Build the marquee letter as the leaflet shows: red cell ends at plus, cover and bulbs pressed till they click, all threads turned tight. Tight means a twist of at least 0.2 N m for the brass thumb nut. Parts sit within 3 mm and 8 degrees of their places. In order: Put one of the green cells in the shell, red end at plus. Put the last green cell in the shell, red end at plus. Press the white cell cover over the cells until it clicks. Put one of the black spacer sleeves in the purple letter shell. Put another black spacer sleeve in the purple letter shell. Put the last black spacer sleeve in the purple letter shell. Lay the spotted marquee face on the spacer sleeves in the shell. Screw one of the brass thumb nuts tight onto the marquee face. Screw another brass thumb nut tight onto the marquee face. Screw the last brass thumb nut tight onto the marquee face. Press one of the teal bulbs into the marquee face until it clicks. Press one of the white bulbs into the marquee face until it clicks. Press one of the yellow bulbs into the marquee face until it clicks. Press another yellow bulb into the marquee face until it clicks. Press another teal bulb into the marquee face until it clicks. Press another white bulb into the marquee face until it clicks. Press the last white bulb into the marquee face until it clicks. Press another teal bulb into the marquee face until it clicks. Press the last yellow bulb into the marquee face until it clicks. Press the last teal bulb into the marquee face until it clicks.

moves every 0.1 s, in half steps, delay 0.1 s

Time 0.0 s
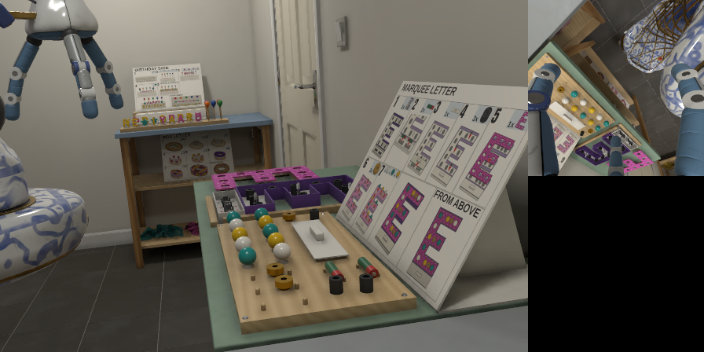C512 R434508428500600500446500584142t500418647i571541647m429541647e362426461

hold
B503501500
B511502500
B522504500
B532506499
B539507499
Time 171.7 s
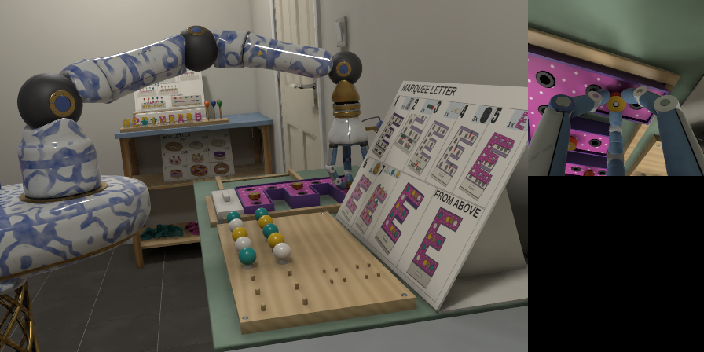C512 R543568536500600500481500402019t500483645i515508645m484509646e464489545

R499498498500622500500
R497496499500622500500m518488489
R497498499500618500500e497516508
R498496501500602500500
R498498501500582500500t500511495i485494493m514491492
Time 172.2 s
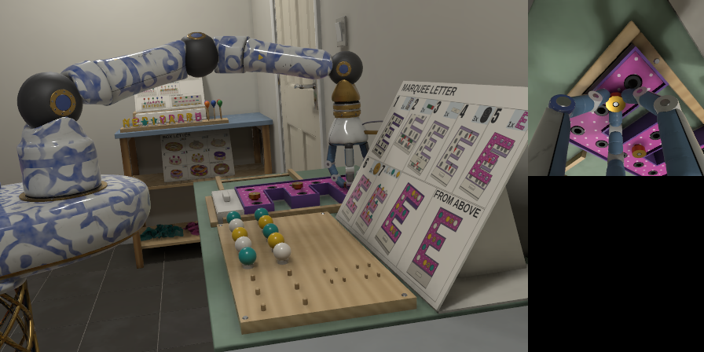C512 R543568536500600500404500471019t500483645i514508645m484509646e463492547

R500496500500548500500t500504499i495498498m505497498
R500494500500514500500t500499500i501500500m499500500
R500494500500472500500t500499500i501501500m499500500
R499494498500438500500t500498499i501501499m498500499
R499496498500408500500t500498499i501501499m498501499e499492498
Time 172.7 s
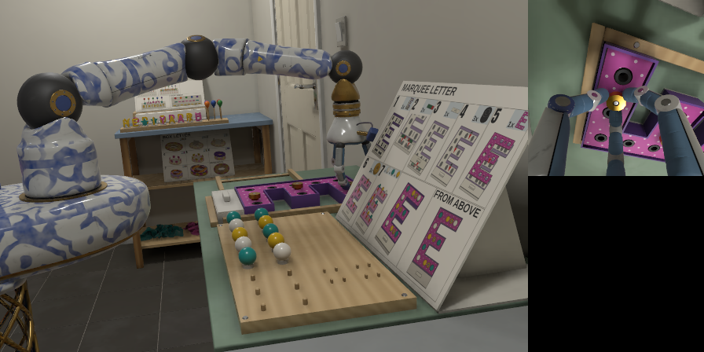C512 R542567536500600500400500502023t500481646i517509646m482509646e463493548

R500498500500388500500t500495500i505503500m496503500
R500500500500380500500t500495501i506503501m495504501
R500498500500378500500t500496501i505503501m497503501e499486494
R500498500500378500500t500497501
R498500501500376500500
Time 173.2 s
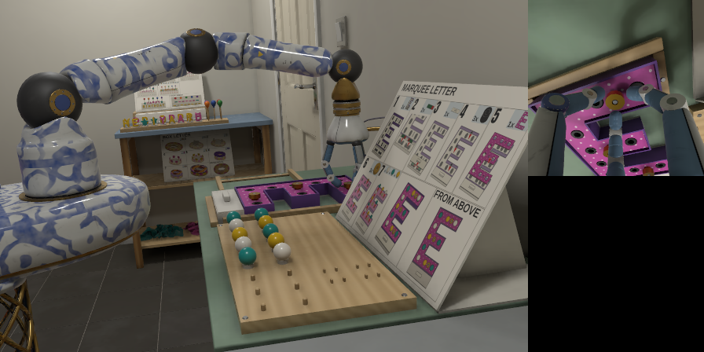C512 R542567536500600500452500412035t500475646i522512646m477513647e463489546

R500500500500378500500e501486493
R500500500500378500500
R500498500500376500500
R499498498500378500500e502484490
R500498500500376500500
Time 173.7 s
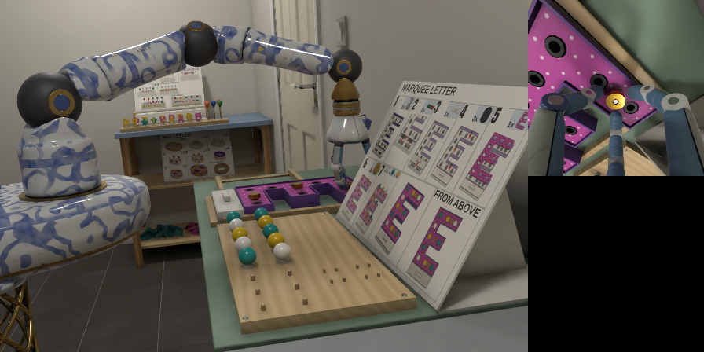C512 R542567536500600500548500412037t500473647i523513646m477513647e464485544

R500500500500378500500
R500500500500378500500e502486487
R500498500500380500500
R500500500498378501500
R500498500498378501500
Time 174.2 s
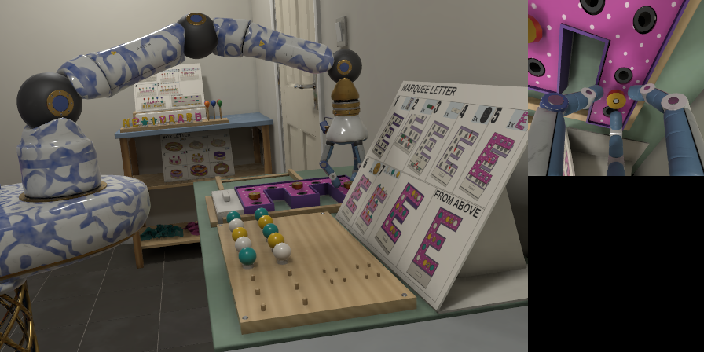C512 R542567536500600500600500505037t500473647i523513646m477513647e464481540

R500500500500378500500e504488486
R500498500500378500500
R499500498500378500500
R500500500500378500500
R500498500498378501500e504488482
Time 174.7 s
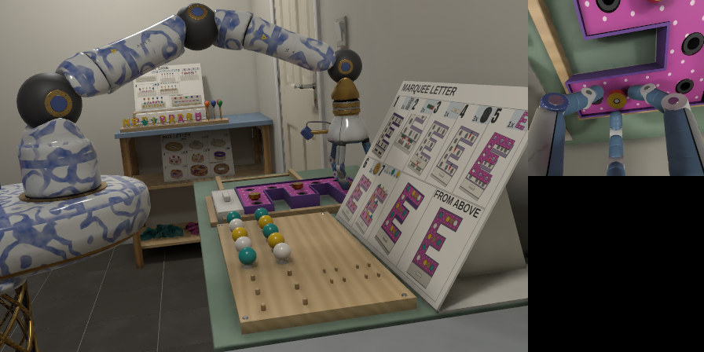C512 R542567536500600500540500592037t500473647i523513646m477513647e466477536

R500498500498378501500t500502500i499499500m502499500
R500498500500378500500t500504499i496498499m505497499
R500498500500382500500t500502500i499499500m501499500
R500500500500398500500e504492486
R500500500500422500500
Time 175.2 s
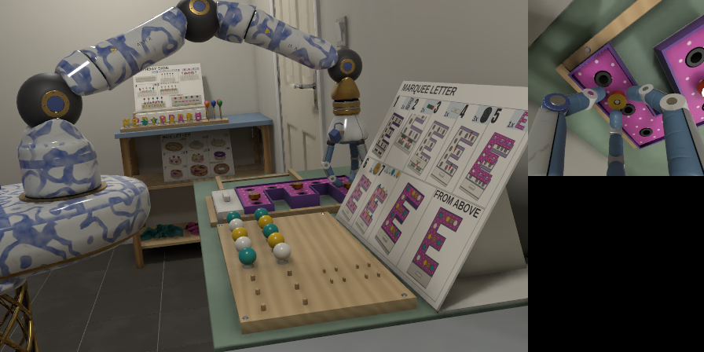C512 R542567536500600500435500576031t500476646i521512646m480512646e467474530

R498500501500454500500
hold
hold
hold
R500504500500502500500t500505500i496498501m504498500
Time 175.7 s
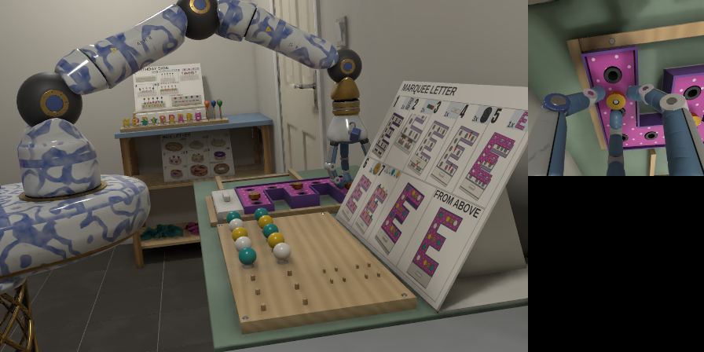C512 R542567536500600500412500547033t500476647i521512646m479512647e468473528

R501506502500506500500
R501504502500522500500t500505500i496498500m505498500
R500500500500540500500t500505500i495497500m505497500
R500500500500560500500t500501499i498499499m501499499
R500500500500572500500t500509495i487493493m512493493
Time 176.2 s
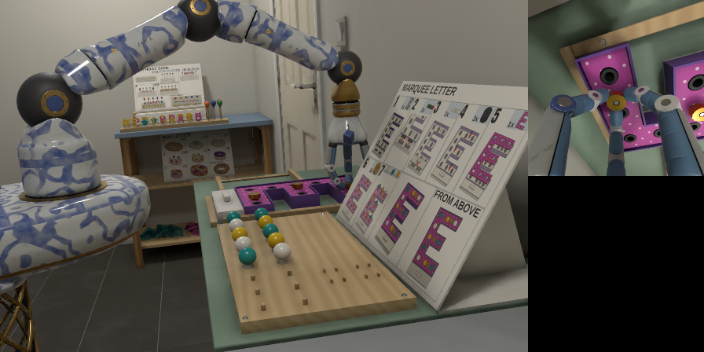C512 R542568536500600500424500565022t500481647i517509647m483510647e468474529

R498500501500578500500t500518490i477488485m522487485
R498498501500578500500t500523487i471485479m527484480e494510519
R500498500500578500500t500523487i470484479m527484481
R498496501500578500500
R498496501502580499500m528486481
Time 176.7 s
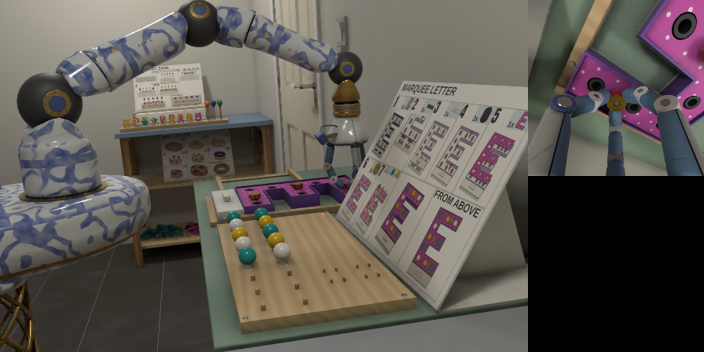C512 R542568536500600499485501599018t500483645i515509646m485507645e467476533

R499498498500580500500
R499498498500580500500e495512516
R500498500500578500500
R499496503500578500500
R500496500500580500500
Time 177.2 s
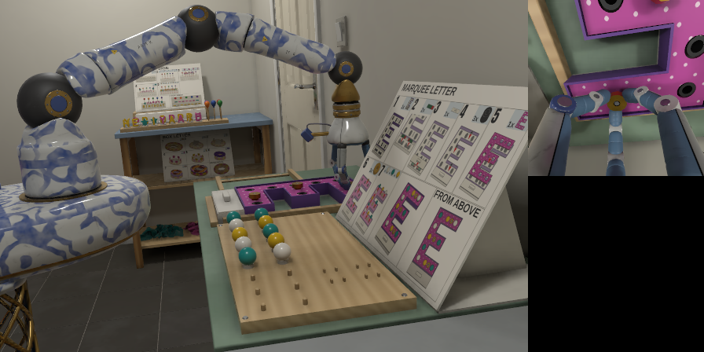C512 R542568536500600500554501584018t500484645i516509646m485508645e466478537

R499496498499580498500
R500498500501580497500
R500498500502580499500e494512514
R500498500500580500500
R498498501500580500500
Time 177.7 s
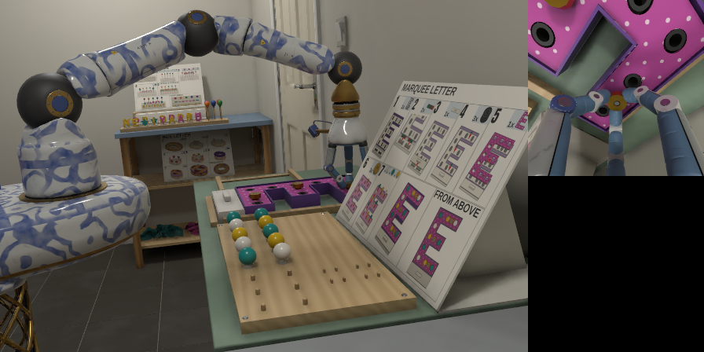C512 R542568536500600500596500527018t500484645i516508646m486508645e465481539

R499496498500580500500i470483478m528486481
R499496498500578500500
R500498500500578500500
R500498500500580500500e496516514
R500496500500580500500t500520489i472486481m524487484
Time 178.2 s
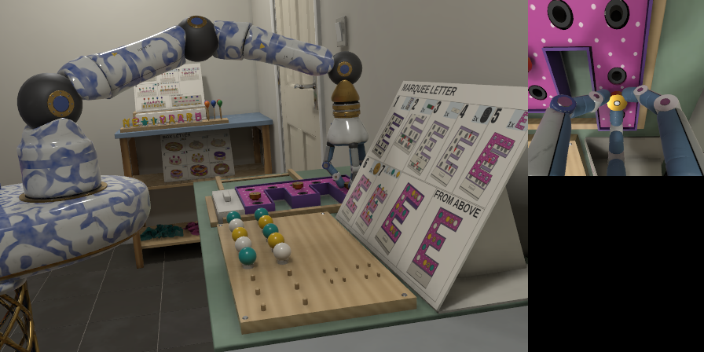C512 R542568536500600500590500456018t500484645i517508646m486509645e464483542

R500496500500578500500t500519490i473487483m522488486
R500498500499580498500t500515492i476490486m517489489
R500498500499580498500
R498498501500580500500t500516492i473492485m517484488
R499496498500580500500t500514493i475496487m515482489e497512508
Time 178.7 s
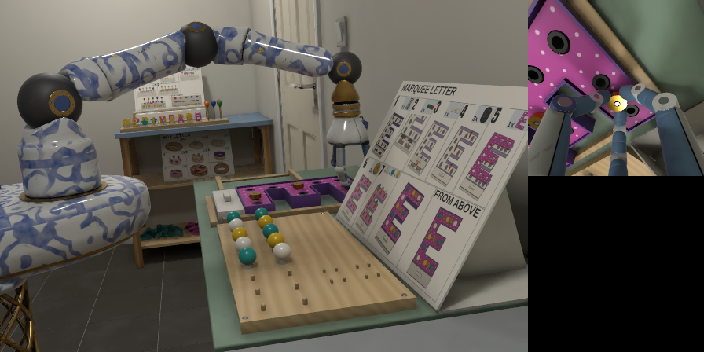C512 R542568536500600499539499408018t500484645i517503645m489514645e464486544

R499498498500582500500i474498487m514480488
R499498498500580500500t500515492i473499486m515478487
R499498498500580500500t501518490i470498483m517476484
R499496498500580500500t501520488i467497480m519473481e495510507
R497496499499578498500t501521488i465498479m520472480
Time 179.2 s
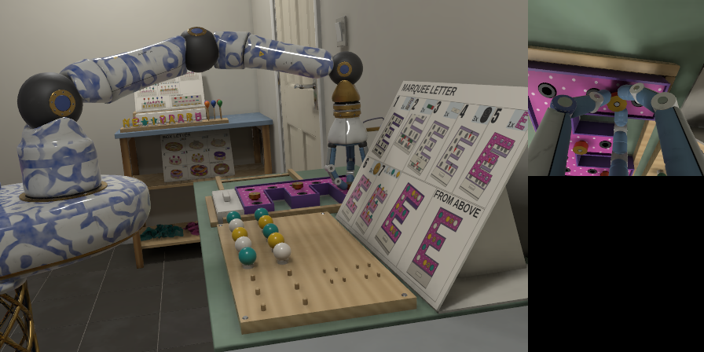C512 R543568537500600500468499405018t500484645i517501645m490515645e464489545

R499498498500482500500t501521488i465500480m518470480
R499500498t501521488i465502480m517468480
hold
Rt501521488i465501480m519469479
hold
